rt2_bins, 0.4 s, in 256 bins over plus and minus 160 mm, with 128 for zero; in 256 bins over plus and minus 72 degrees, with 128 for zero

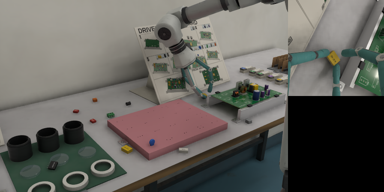R 382 -620 22, -41 -33 -85, -87 41 26, 28, tips 0 -21 199, 17 9 199, -17 11 200. Base. Camera 47 425 457, 46 -80 -38, -87 -50 0

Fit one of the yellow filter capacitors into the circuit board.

0 142 145 138 130 116 106 218 128 128 128 128 128 128 128 128 128 128 128 128
